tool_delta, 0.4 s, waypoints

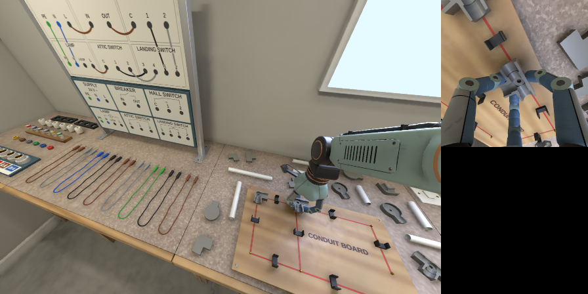R 280 497 268, 1 100 0, 98 -1 21, 33, tips 0 -23 146, 24 14 146, -20 11 146. Base. Camera 543, 0 65 76, 100 0 0

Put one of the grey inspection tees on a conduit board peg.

R501501519500500498485t500510496i485491494m513493494 B500500500
